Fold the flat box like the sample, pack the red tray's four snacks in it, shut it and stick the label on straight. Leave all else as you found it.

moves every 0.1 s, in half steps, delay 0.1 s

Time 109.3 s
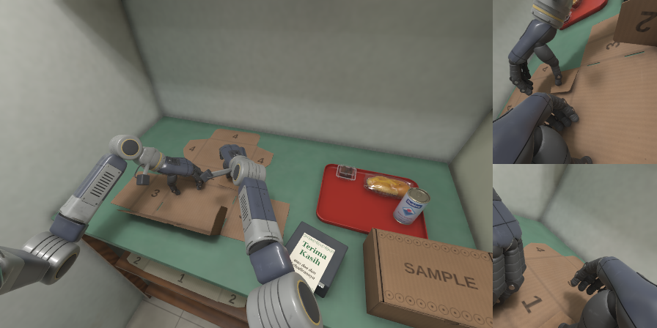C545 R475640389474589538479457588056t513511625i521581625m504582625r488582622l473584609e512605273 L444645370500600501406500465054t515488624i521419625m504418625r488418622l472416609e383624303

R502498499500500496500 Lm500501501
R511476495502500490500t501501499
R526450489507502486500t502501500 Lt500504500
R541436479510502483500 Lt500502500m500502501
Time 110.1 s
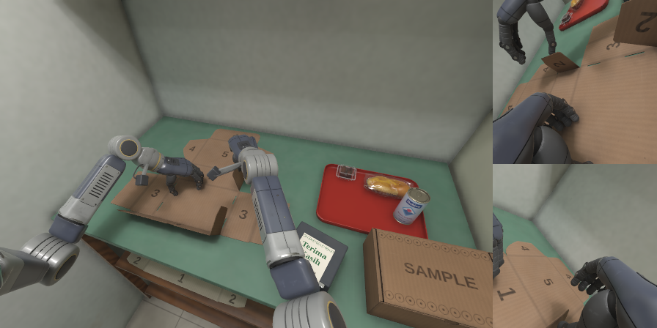C545 R488626382486589544473454585054t515512625i521581625m504582625r488582622l473584609e523609266 L444645370501600501406501465061t516493624i521418626m504417626r488418622l472416609e383624302

R577506445503494503500 Lt499497500
R571516442503494501500 Lt499495500
R571522441503496501500 Lm500504500
R569524441503496501500 Lt499493500
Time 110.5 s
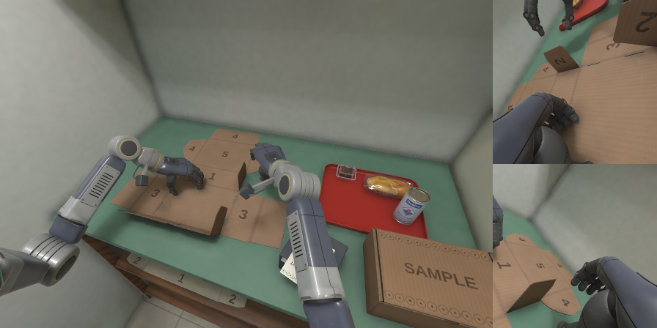C545 R505626370483587547470450581054t515512625i521581625m504582625r488582622l473584609e532616252 L444645370501600501406501465061t515493624i521418626m504417626r488418622l472416609e383624302

R563528444500496494500
R552538448495498478500 Lt499492500i500495499m500505500
R537544459492498471500 Lt499491500
R522544474492500471500e506506478 Lt499490500
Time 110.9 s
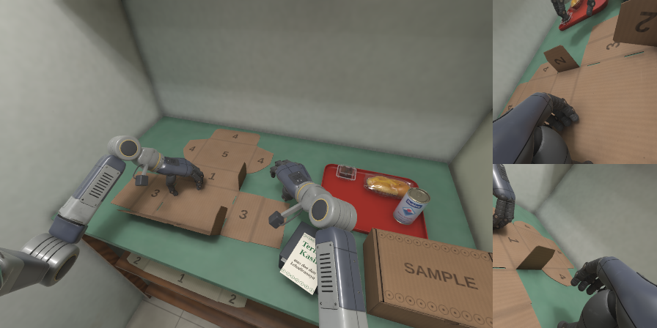C545 R519632357488587547465452580054t515512625i521581625m504582625r488582622l473584609e534622240 L444646370501600501406501465061t515493624i521417625m504416625r488418622l472416609e383624302

R508542488493500477500 Lt499489500m500506501
R497540499 Lt498488500i500499501
R489532505498500496500 Lt498487500m500507501
R481516506 Lt498486500i501500501
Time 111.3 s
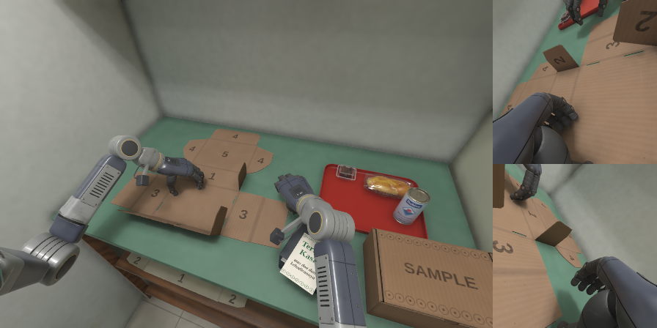C545 R523642353502590543458462582054t515512625i521581625m504582625r488582622l473584609e533624236 L444646370500600501406500465061t515492624i521415625m504417625r488418622l472416609e383624302

R477508507 Lm500507501
R474506511 Lt500488499i501501500
R478506509t504500500
Rt507502500 Lt501491499i500501500m500507500
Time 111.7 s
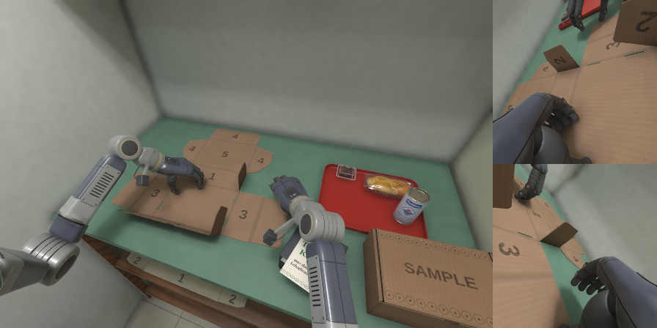C545 R520643354504590543458462582056t510510624i521581625m504582625r488582622l473584609e532624237 L444645370500600501407500465055t514487624i521416626m504417625r488418622l472416609e383624303

R489502505t509504500 Li500501500
R490494502t511506501 Lt501495500
R488484503t512507501 Li500501500
R486474504t513508501 Lt501497501
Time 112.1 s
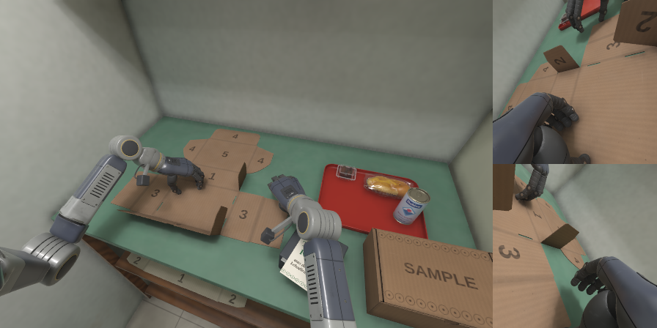C545 R519642354504590543457463582059t508507624i521581625m504582625r488582622l473584609e532624237 L445646370500600501406501465050t514483624i521417625m504419625r488418622l472416609e383624302

R480470504t514509500 Lt502498501i500501501
R474464506t515511500 Lt502499501
R468464507t516512500 Lt502500500i501502500
R466468507t517513500 Lt502501500
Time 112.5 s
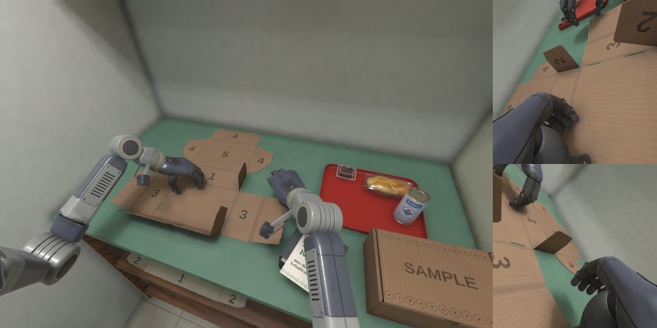C545 R518635355504590543457463582060t509507624i521581625m504582625r488582622l473584609e534622240 L444645370500600501406500465048t514483624i521417626m504423625r488418622l472416609e383624303

R461472510t518514500 Lt503502500m500500501
R453474513t519515499 Lt503503501m500499501
R454482510t519516499 Lt503504501m500498501
R466498507t520516499 Li500503501m500497501
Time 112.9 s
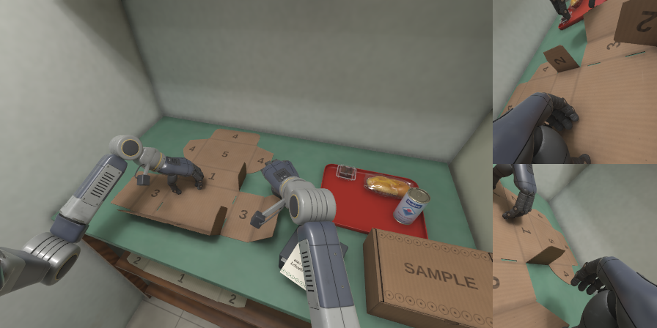C545 R513628356505590543457463582059t510508624i521581625m504582625r488582622l473584609e534620243 L445646370500600501407500465048t514484624i521417625m504423625r488418622l472416609e383624303

R490512502499498509500t519514499 Lt503506501m500496501
R519522494499492520500 Lt504507501m500496501
R547526489501486528500t511504500 Lt504508501i500504500m500495501
R567528483503482533500t507498501 Lt504510501i500505500
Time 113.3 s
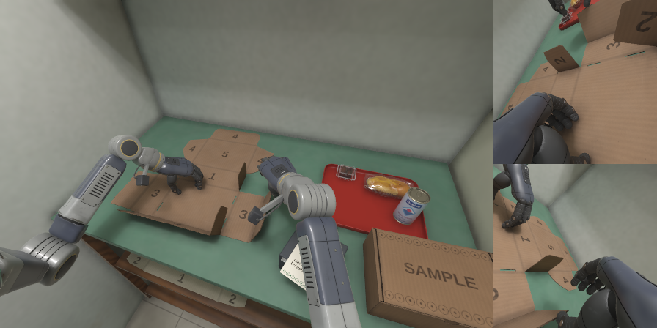C545 R514626355495590543456460580042t524525623i521581625m504582625r488582622l473584609e536620242 L444645370500600501407501465048t514482624i521416626m504422625r488418622l472416609e383624303

R563532480504480531500t504494501 Lt504511501m499495501
R540544486503478518500t497492501 Lt504511501i499505500m499494501
R517554493500478506500t489491501 Lt504512500i499505500m499493500
R504552498498480501500t488493500 Lt504512500
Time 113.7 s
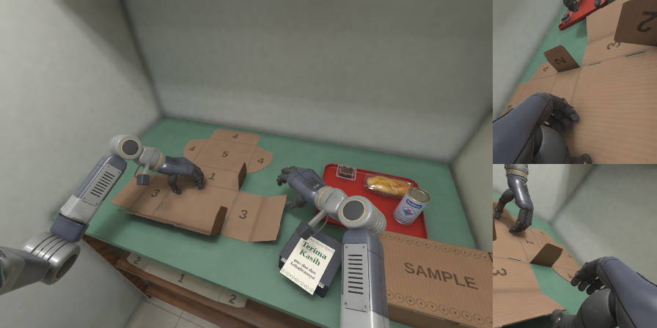C545 R524635351473587541452451572048t527518624i521581625m504582625r488582622l473584609e537620240 L444645370500600501406500465050t515484624i521418626m504420625r488418622l472416609e383624303

R500538500497486499500t491496500 Lt504513500i499505500m500494500
R498518501
R489504505500498500500t498499500e504498500 Lm500498501
R465498510500496500500e500498504
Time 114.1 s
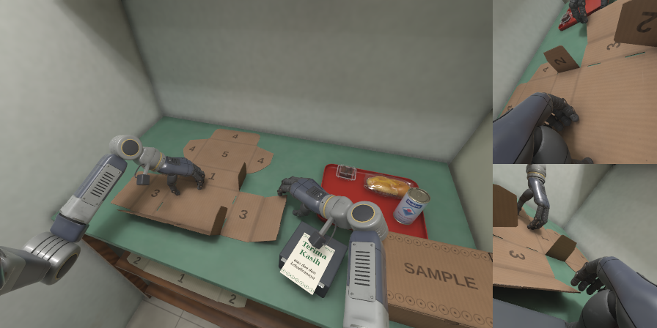C545 R525642350470587538446451569054t516513624i521581625m504582625r488582622l473584609e537619242 L445646370500600501406501465058t516490624i521418625m504415625r488418622l472416609e383624303

R451494514502496499500 Lm500500501
R444488512503496501500 Lt501503501i500505500m501501501
R451476507 Lt500501501
R463458500500498500500 Lt500500501m501502501
